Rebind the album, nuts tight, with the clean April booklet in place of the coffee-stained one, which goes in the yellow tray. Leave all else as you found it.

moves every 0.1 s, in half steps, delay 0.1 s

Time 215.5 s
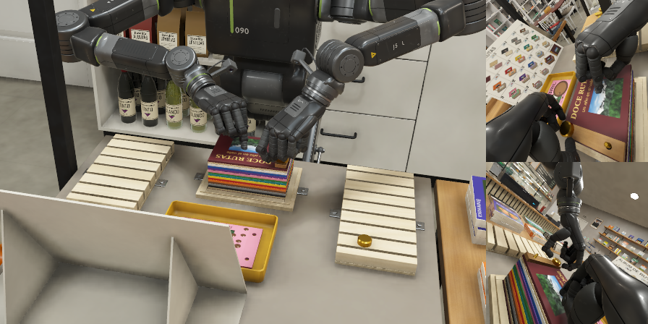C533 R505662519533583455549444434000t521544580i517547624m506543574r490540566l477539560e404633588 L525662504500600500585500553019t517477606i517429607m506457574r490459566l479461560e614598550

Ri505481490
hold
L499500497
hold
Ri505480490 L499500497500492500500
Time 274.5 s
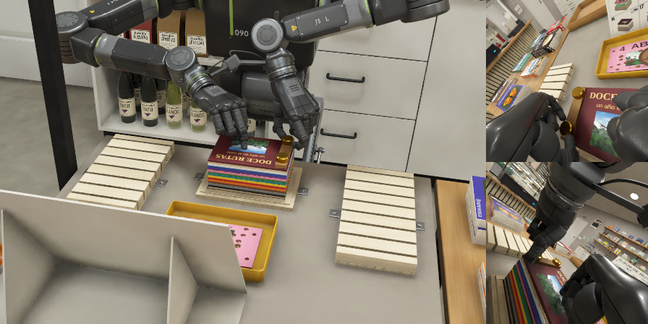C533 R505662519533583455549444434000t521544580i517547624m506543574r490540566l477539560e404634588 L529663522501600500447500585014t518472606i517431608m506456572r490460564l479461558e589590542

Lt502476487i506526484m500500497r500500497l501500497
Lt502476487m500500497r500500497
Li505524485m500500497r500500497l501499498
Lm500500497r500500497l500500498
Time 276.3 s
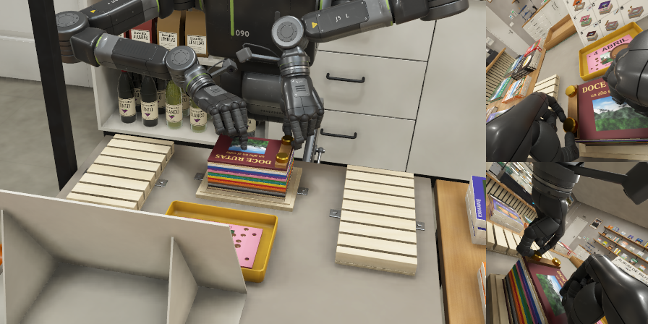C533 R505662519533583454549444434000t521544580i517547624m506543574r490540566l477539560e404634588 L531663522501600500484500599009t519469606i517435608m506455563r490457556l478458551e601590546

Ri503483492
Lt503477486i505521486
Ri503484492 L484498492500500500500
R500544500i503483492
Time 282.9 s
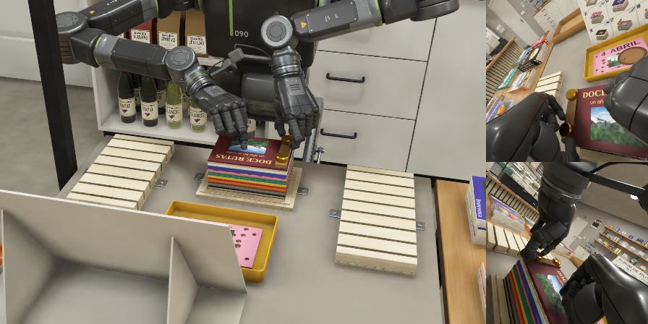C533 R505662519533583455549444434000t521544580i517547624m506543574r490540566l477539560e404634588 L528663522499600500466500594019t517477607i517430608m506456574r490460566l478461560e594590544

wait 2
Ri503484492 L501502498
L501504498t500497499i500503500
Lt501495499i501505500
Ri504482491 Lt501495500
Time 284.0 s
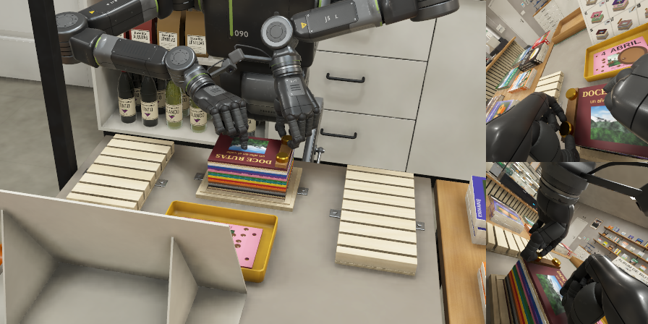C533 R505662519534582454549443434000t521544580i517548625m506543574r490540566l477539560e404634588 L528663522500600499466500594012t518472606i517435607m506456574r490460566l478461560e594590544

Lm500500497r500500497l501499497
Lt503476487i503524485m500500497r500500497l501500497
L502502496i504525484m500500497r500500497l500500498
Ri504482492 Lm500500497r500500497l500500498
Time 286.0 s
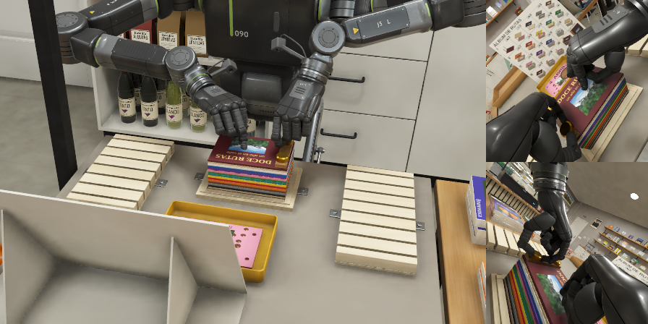C533 R505662519533583455549444434000t521544580i517548624m506543574r490540566l477539560e404634588 L528663522500600500560500580010t522470606i518436608m507455562r490457556l478459551e618596554

L501504494500564500500e519508512
L501504494500564500500
Ri503485493 L500504496499564502500
L500504496499564502500
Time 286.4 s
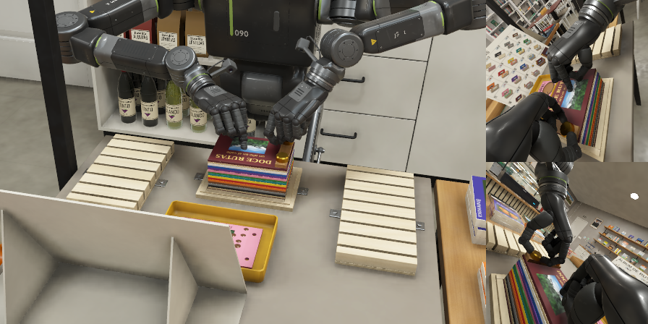C533 R505662519533583455549444434000t521544580i517548624m506543574r490540566l477539560e404634588 L528663521501600500588499547010t522470606i518436608m507455562r490457556l478459551e622598556

L499504493501564503500
Ri503483492 L499504493502564501500t497476486i506525482
L498504495502564501500
L498504495500564500500
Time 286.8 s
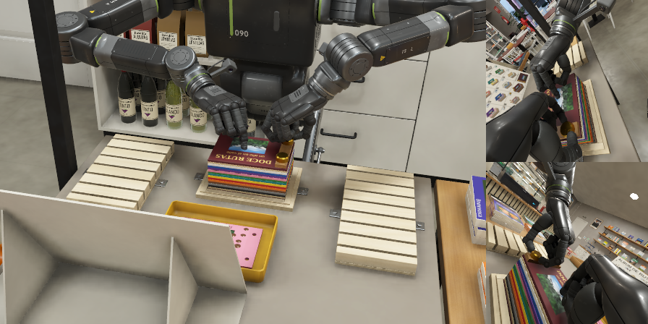C533 R504662519533583454549444434000t521544580i517549625m506543574r490540566l477539560e404634588 L528663521500600500600499507009t524470606i518436608m507455562r490457556l478459551e621604554

L500504496499556502500e475516478
Ri503482491 L501504494499540502500t494476485
L500504491502528501500
L500504487500522500500
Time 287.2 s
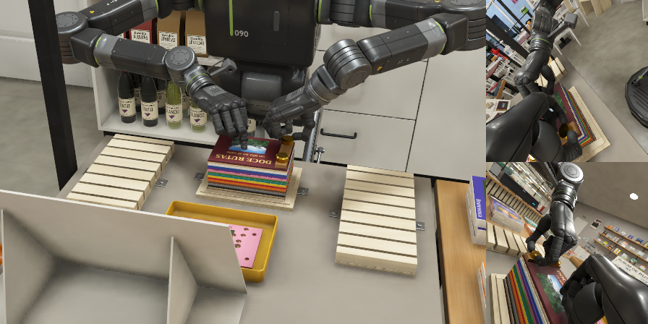C533 R504662519533583454549444434000t521544580i517549625m506543574r490540566l477539560e404634588 L528663522500600500597500476007t524469606i518438608m507455562r490457556l478459551e617607550

Ri504481491 L500502496500498500500
Lt493478486
Ri504481491 L499502493
Ri504480491
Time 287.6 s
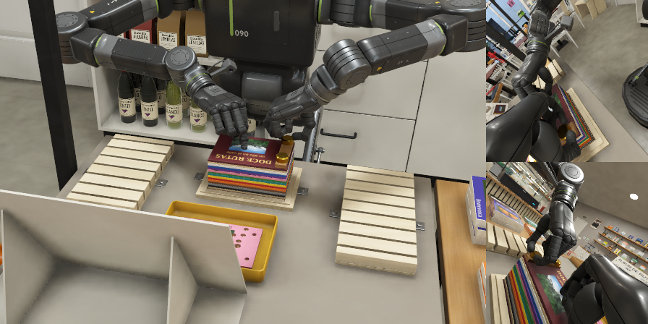C533 R505662519533583454549444434000t521544580i517549625m506543574r490540566l477539560e404634588 L528663523500600500596500472006t522468606i518438608m507455562r490457556l478459551e617607550

hold
hold
L500502496500500500500
hold
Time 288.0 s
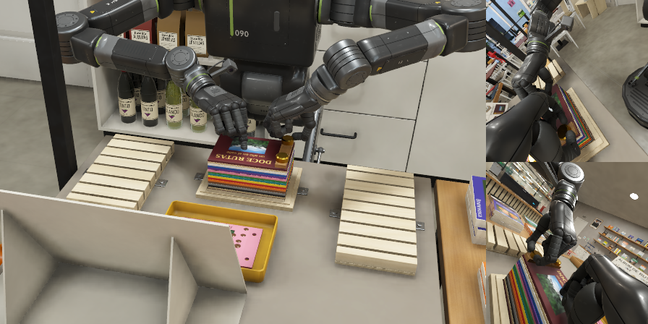C533 R505662519533583454549444434000t521544580i517547624m506543574r490540566l477539560e404634588 L528663523500600500596500472006t522468606i518438608m507455562r490457556l478459551e617607550

L498502495
hold
Ri504482491 L499502497
hold
Ri503484492
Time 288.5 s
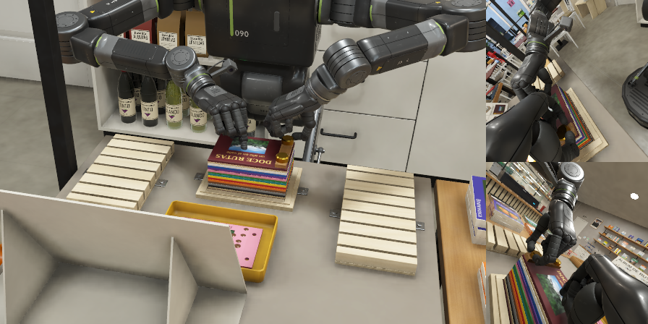C533 R505662519533583455549444434000t521544580i517547624m506543574r490540566l477539560e404634588 L528663524501600500596499472006t520468606i518438608m507455562r490457556l478459551e617607550

Ri504483492
hold
Ri504482491 L499500497
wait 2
Ri504481491
Ri504482491 Lt498485492i503516489
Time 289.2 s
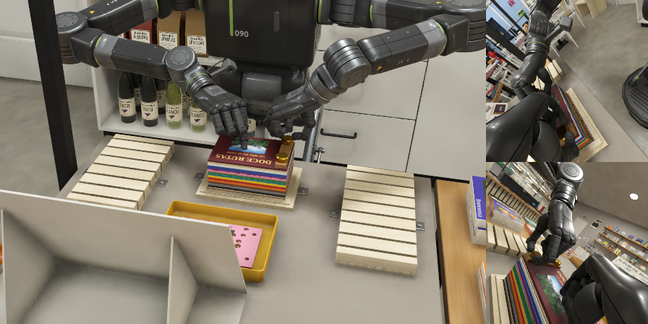C533 R505662519533583454549444434000t521544580i517548625m506543574r490540566l477539560e404634588 L528663524501600500596499473006t520468607i518438608m507455562r490457556l478459551e617607550

Ri504481491 Lt499496498i501504498
Lt501505502i498492504
Lt500510505i496488506m500500501r500501501l500500501
Lt500510504i498491504
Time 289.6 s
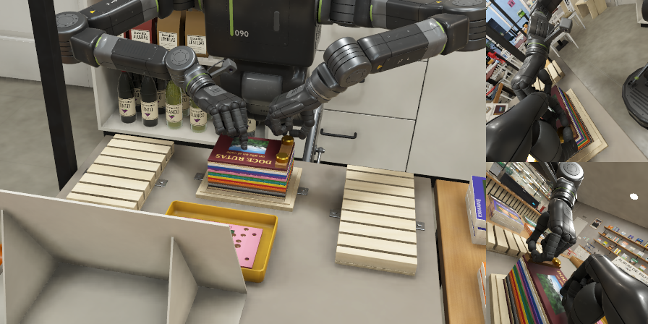C533 R505662519533583454549444434000t521544580i517549625m506543574r490540566l477539560e404634588 L528662524500600500596500472000t520464604i519442605m507455562r490457556l478459551e618607550

Lt499507503i499494501r500500501
Lt498509500i499493500m500501504r500501502l500500501
L499502497t498508500i499493500m500500506r500503503l501502505
Lt497505500i499495500m500500506r500502506
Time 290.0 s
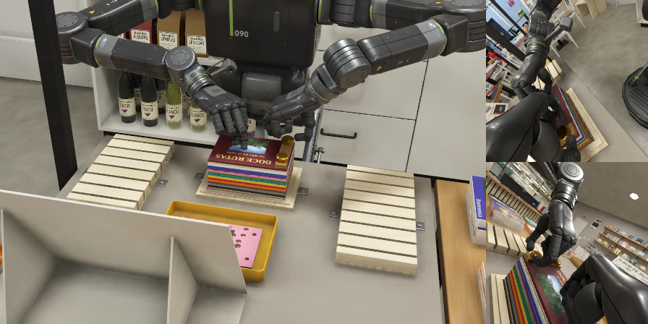C533 R505662519533583455549444434000t521544580i517548625m506543574r490540566l477539560e404634588 L528663524500600500596500472014t520473608i518433608m507456564r490458557l478459552e617607550

Lt498501499m500500506l500501502
Lt499500499m500501505r500500504l500500502
hold
Lr500500502
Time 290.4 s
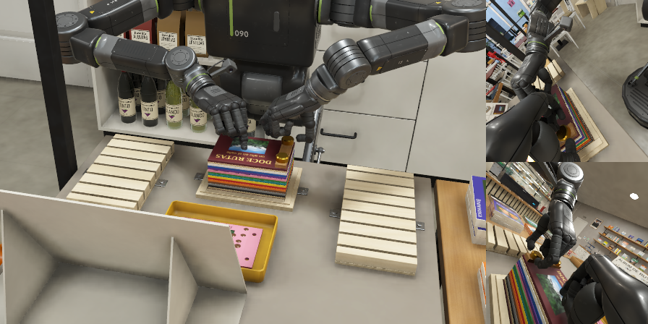C533 R505662519533583455549444434000t521544580i517548625m506543574r490540566l477539560e404634588 L528663524500600500596500472021t517478606i517428608m507456573r490460564l478460557e617607550

Lr500500502l500500502
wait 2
L499502493500494500500l501500501
L498502486500486500500
Ri504481490 L498502486502472501500
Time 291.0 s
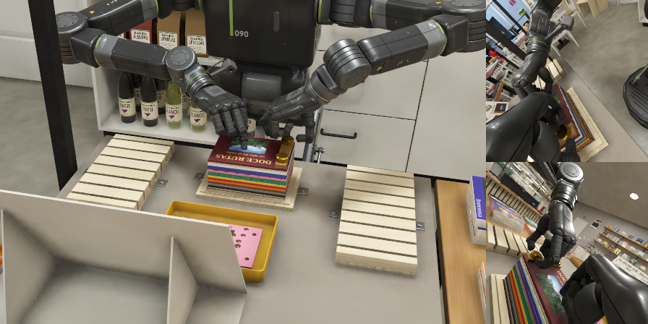C533 R505662519533583455549444434000t521544580i517548625m506543574r490540566l477539560e404634588 L528663523500600500597500475021t517478606i517428608m506457574r490460566l479461560e617607550

L498500490502458501500i500501500
L499500493500442500500t500499500e524474524
L499500493498430499500
Ri504481491 L499500493499424502500
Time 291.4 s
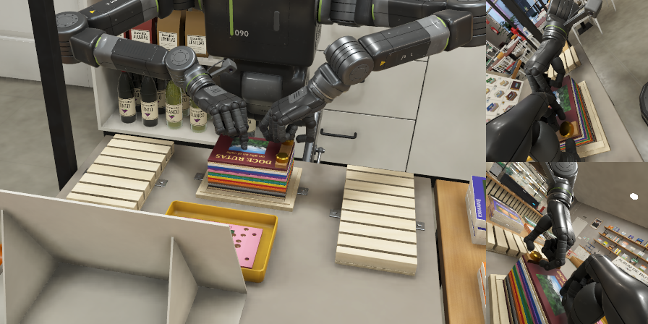C533 R505662519533583455549444434000t521544580i517548624m506543574r490540566l477539560e404634588 L528663521500600500600499506020t517478606i517429608m506457574r490460566l479461560e620605552

L499500493499424502500
L499498493499432502500e497466510
Ri504480490 L499498493499446502500
L499500493502462501500
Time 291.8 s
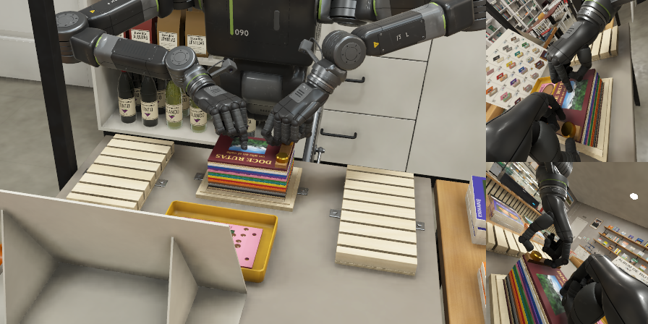C533 R505662519533583455549444434000t521544580i517548625m506543574r490540566l477539560e404634588 L528663520500600500588500548019t517477606i517429608m506457574r490460566l479461560e622598556

L498500495502476501500
L499502497500488500500
Lt500499500
hold
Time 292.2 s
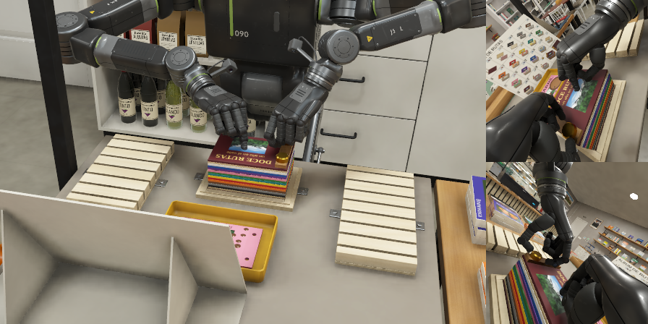C533 R505662519533583454549444434000t521544580i517548624m506543574r490540566l477539560e404634588 L528663520499600499577501564019t517477606i517429608m506457574r490460566l479461560e621597556

hold
L499502502501498498500
L501504507502498496500i501503500
Lt500501500i501505500
Li501505500
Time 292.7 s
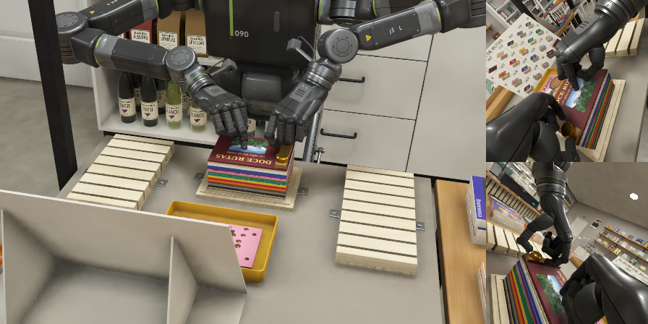C533 R505662519533583454549444434000t521544580i517548624m506543574r490540566l477539560e404634588 L528663520500600500576501565019t517477606i517429608m506457574r490460566l479461560e621596556

Li500505500
Li500505500
Lt500499500i500501500
Lt500493498i501506497m500500499r500500498l500500499
Lt501484495i503514492m500500497r500500497l500500497
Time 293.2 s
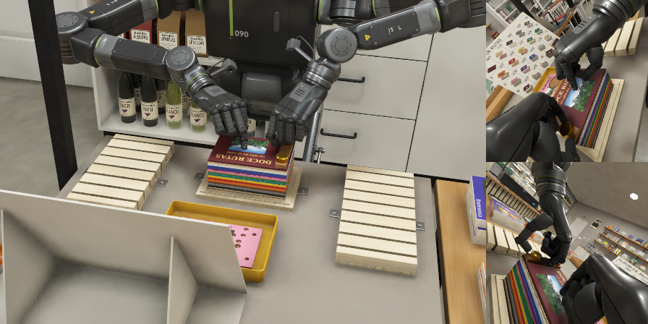C533 R505662519533583455549444434000t521544580i517548625m506543574r490540566l477539560e404634588 L528663521501600500576500565016t517477606i517436608m507457574r490460566l479461560e621596556

Lt503477490i505521486r500500497
Lt503477490i505522485m500500497r500500497l501500497
Lt503479491i505522487m500500497r500500497
Lt502480491i504521487m500500497r500500497l501499498
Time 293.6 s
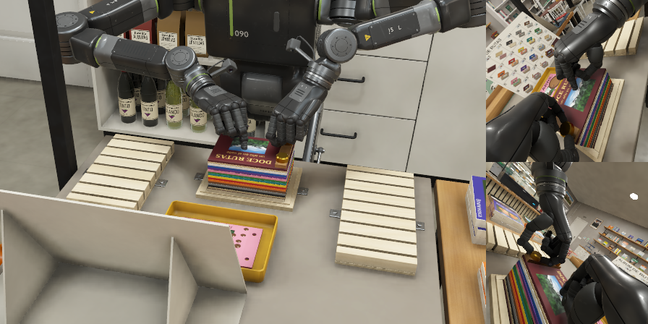C533 R505662519533583455549444434000t521544580i517548624m506543574r490540566l477539560e404634588 L528663521501600500576500565011t517472606i518436608m507457571r490460563l479460557e621596556

Lt502478489i505524485m500500497r500500497l500500498
Lt503476487i506526482m500500497l500500498
Lm500500497r500499497l500500498
Lm500500497l500499498
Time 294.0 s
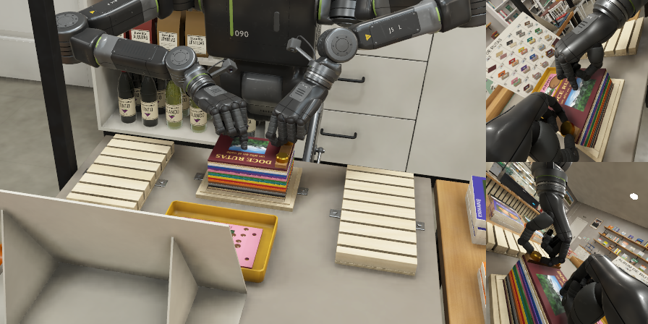C533 R505662519533583454549444434000t521544580i517548624m506543574r490540566l477539560e404634588 L528663521501600500576500565010t517472606i518436609m507457567r490460559l479460554e621596556

Lm500499498
hold
Ri504481491 L499504497502514501500m500499499r499499499l500499499
L500504496502536501500
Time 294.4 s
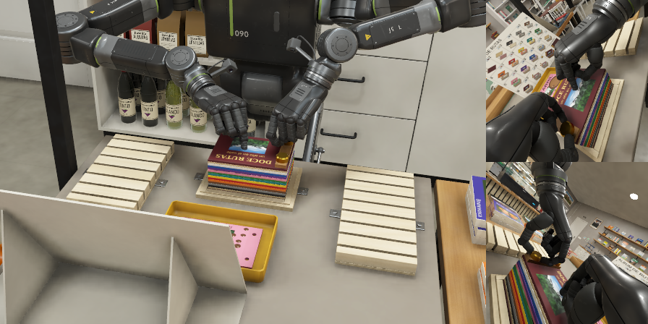C533 R505662519533583454549444434000t521544580i517548625m506543574r490540566l477539560e404634588 L528663521501600500576500565011t517471606i517436609m507456564r491459557l479459552e621596556

L500504496500554500500
L498504495500562500500r500498499
Ri504482491 L497502496500564500500
L496502498500566500500e489526483
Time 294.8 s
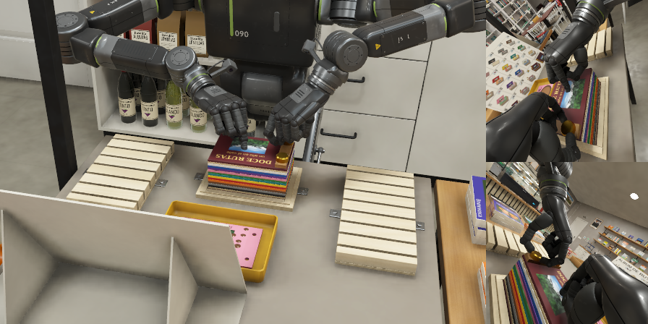C533 R505662519533583455549444434000t521544580i517547624m506543574r490540566l477539560e404634588 L528663521501600500592499539010t521471606i517436609m507455563r490458556l478458551e622599556

L496502498500564500500
L496502498500564500500
L496502498502554501500t494478487
hold
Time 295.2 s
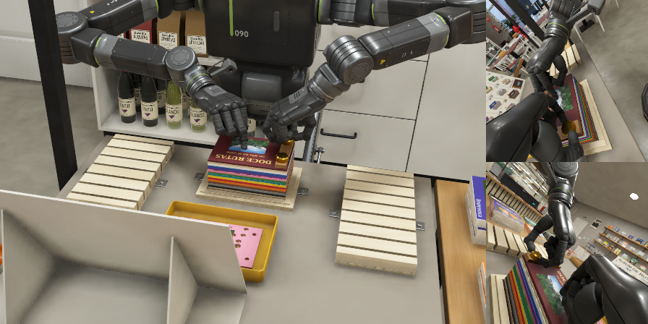C533 R505662519533583455549444434000t521544580i517548625m506543574r490540566l477539560e404634588 L528663520501600500600499497010t525470606i517436609m507455563r490457556l478458551e619605552

L500504496500510500500
hold
hold
L499502497
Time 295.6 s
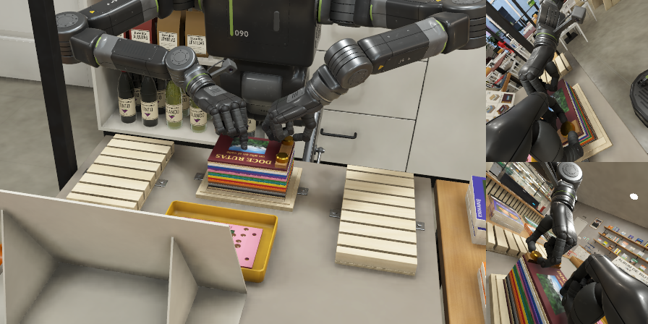C533 R505662519533583454549444434000t521544580i517548625m506543574r490540566l477539560e404634588 L528663521501600500599499484010t525470606i517437609m507455563r490457556l478458551e618606550

Ri504480490 Lt492478486i506526480
hold
hold
L499502493500496500500t495486493i504517490
L500504491500492500500t499497499i501504499
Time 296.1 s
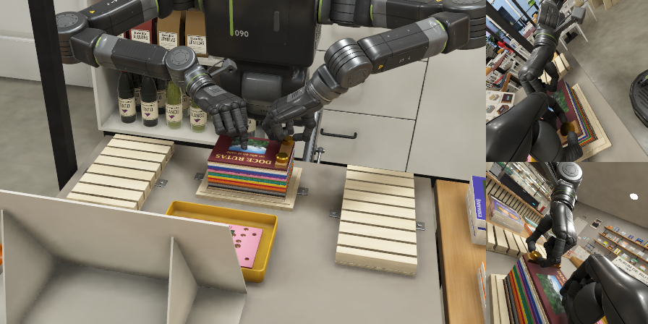C533 R505662519533583454549444434000t521544580i517548625m506543574r490540566l477539560e404634588 L528663521501600500599499484010t524470607i518437609m507455563r490457556l478458551e618606550

L500504491500482500500t500501500i499499500
L499502488500474500500t501502500i497497500
R499534497 L500492491500478500500t500503500i499497500
R498520499e504504497 L501478494t499500500i499500500
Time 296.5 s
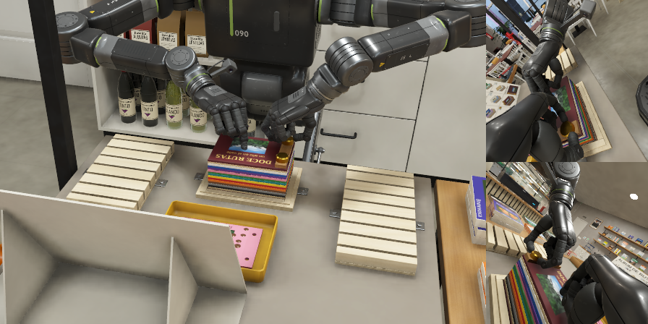C533 R505662519533583455549444434000t521544580i517548625m506543574r490540566l477539560e404634588 L528663521501600500600499496012t525472607i519435609m507455563r490457556l478458551e619606552

R495496502e499488497 L510456498t498504501i498496500m500500501
R486470509i504480490e492468503 L522438505t496503500i498497499m500501505r500500503l500501501
R470446527i504483491 L547432513t495508501i499492499m500502507r500501504l501502505
R454426546i501497498 L570432520t495501499i500499499m500501507r500502507l500501504e550490551
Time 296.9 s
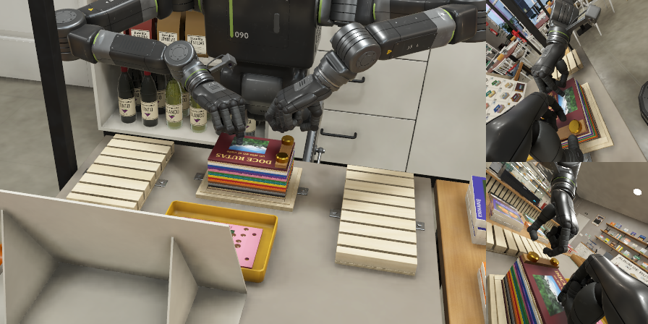C533 R503659519532585457550447431000t521543581i520535619m506543574r490540566l477539560e403632588 L531654520501600500600499499017t522476607i517431609m507456566r490457557l478459552e621603554

R444428557i499505503 L585440523t496505499i499495499m500500506l500501503e555500555
R439434557i498508504 L587444522t498502499i500498499r500500503l500500502e550504555
R442442551i499507503 L581450517t498508503i499492501r500500502
R450450544i499506502 L571456514t499504502i500497500m500500501r500500502l500500502
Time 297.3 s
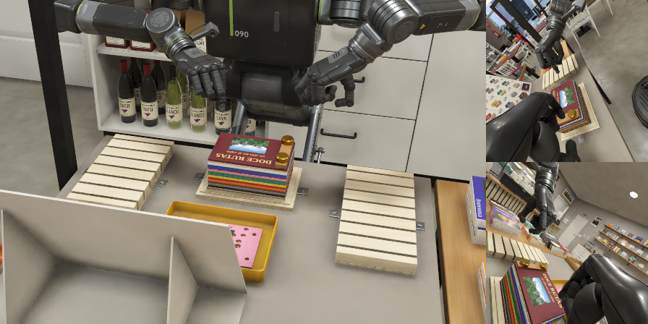C533 R492645530531584457550446432000t521543581i518543623m506543574r490540566l477539560e394620599 L548642524500600499600500499024t517481606i516426607m507457573r490459563l478460556e632603565

R463462533i499505502 L551466510t498508507i499493506
R477476522 L532480508t499509511i499490513r500501501l500500502
R487490511i500502501 L514490503t499513514i499486516r500501501
Ri500501500 Lt501513510i500487510l501500501
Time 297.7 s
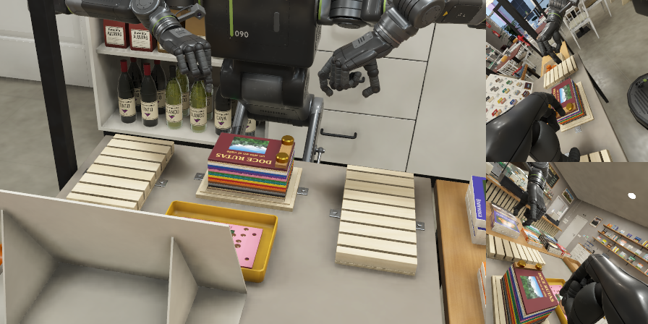C533 R486638536531585457550447432000t521544580i517548624m506543574r490540566l477539560e388614609 L557636526500600500600500499041t515492617i515414619m507457574r490460565l478460559e638604571

Lt500508505
Lt501504501l501501501
Ri500499500 Lt499501500
Ri500498500
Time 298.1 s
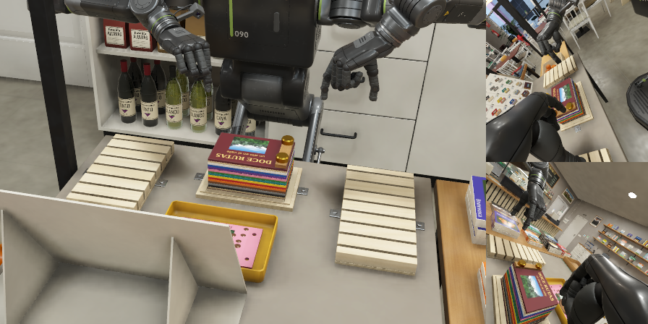C533 R485638536531585457550447432000t521544580i517548624m506543574r490540566l477539560e388614610 L557636526501600500600499499057t516502625i515404625m507457574r490460566l479461560e638604571

Ri500499500 L500498504
Ri500501500 L499498506
L499498506
hold
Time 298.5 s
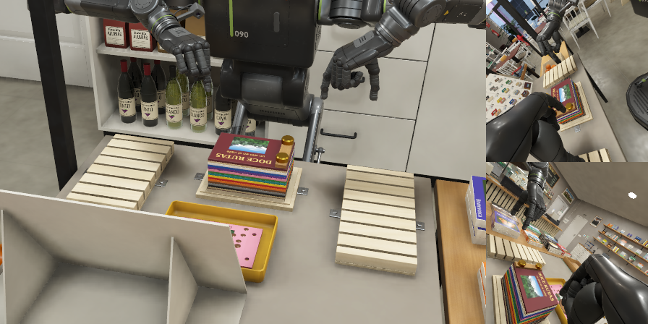C533 R485638536531585457550447432000t521544580i518546624m506543574r490540566l477539560e388614610 L557636526501600500600499499057t515502624i515404625m507457574r490460566l479461560e638605572

Ri500502501
Ri500502501
hold
hold
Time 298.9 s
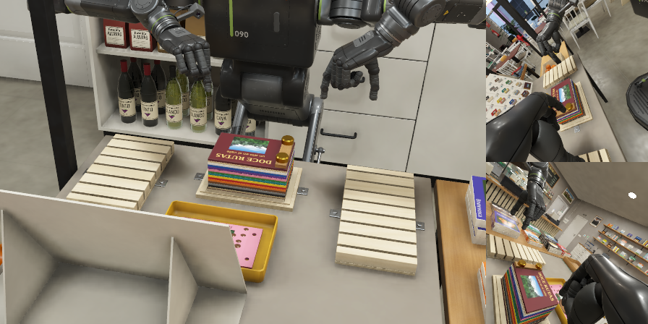C533 R485638536531585457550447432000t521544580i518547624m506543574r490540566l477539560e388614610 L557636526501600500600499499057t515502624i515404625m507457574r490460566l479461560e638605572

hold
hold
hold
hold
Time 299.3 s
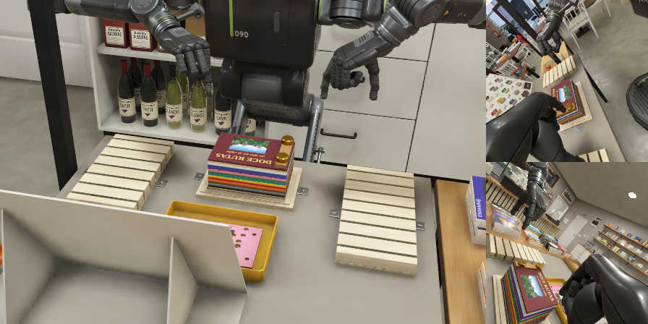C533 R485638536531585457550447432000t521544580i518548625m506543574r490540566l477539560e388614610 L557636526501600500600499499057t515502624i515404625m507457574r490460566l479461560e638605572

hold
hold
hold
hold
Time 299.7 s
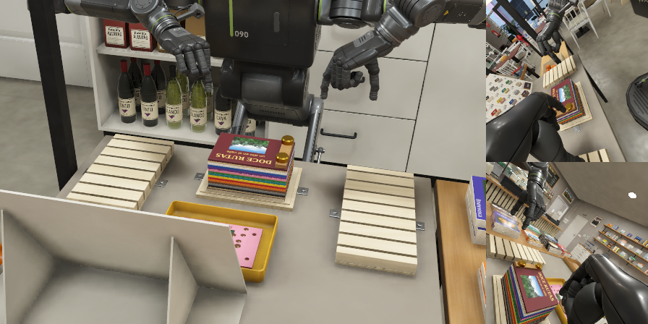C533 R485638536531585457550447432000t521544580i518548625m506543574r490540566l477539560e388614610 L557636526501600500600499499057t515502624i515404625m507457574r490460566l479461560e638605572

done
